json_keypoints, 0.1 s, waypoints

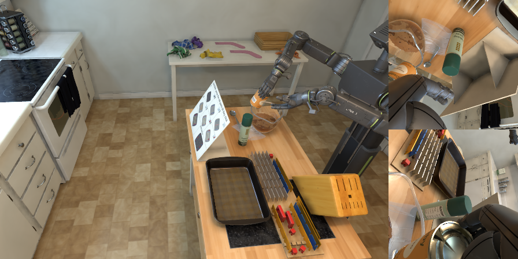R 556 -184 1156, 37 -23 -90, 52 86 0, 68, tips 14 2 105, 18 85 106, 3 80 106, -10 79 102, -23 79 90. L 655 114 1301, 93 -36 -1, 21 53 82, 81, tips 13 11 103, 20 -89 104, 5 -90 105, -9 -34 55, -18 -33 51. Base. Camera 1193 942 1894, -15 -75 -64, -98 18 3
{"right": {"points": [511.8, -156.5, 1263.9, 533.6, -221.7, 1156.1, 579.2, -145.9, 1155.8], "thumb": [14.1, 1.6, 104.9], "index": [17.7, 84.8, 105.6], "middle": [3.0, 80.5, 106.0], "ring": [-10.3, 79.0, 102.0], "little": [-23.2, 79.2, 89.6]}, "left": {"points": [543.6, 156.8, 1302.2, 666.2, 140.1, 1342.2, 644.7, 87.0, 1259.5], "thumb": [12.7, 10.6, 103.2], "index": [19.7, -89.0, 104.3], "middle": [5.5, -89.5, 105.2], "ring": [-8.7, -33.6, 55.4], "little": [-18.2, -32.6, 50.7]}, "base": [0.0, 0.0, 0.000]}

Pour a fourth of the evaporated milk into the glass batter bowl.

{"right": {"points": [532.3, -158.6, 1284.4, 531.9, -201.5, 1166.5, 572.7, -140.1, 1167.0], "thumb": [13.1, 44.6, 96.9], "index": [17.2, 65.5, 108.8], "middle": [4.4, 63.3, 104.1], "ring": [-10.3, 78.8, 102.0]}, "left": {"points": [543.5, 157.2, 1301.9, 666.0, 140.2, 1342.3, 644.6, 87.1, 1259.6], "thumb": [12.7, 10.3, 103.3], "ring": [-8.1, -33.2, 56.2], "little": [-17.9, -32.5, 50.6]}, "base": [0.2, -0.5, 0.000]}
